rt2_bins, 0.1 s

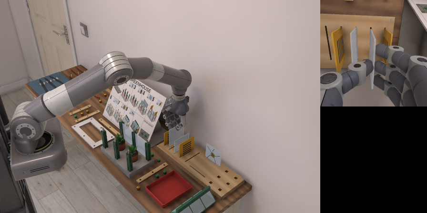R 704 114 978, -2 8 -100, -33 94 9, 0, tips 0 -12 176, 30 9 178, 0 9 178, -30 9 178. Camera 189 -1141 2026, 27 78 -57, 94 -34 -2

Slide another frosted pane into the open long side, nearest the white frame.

0 121 129 145 128 128 121 255 128 128 128 128 128 128 128 128 128 128 128 128
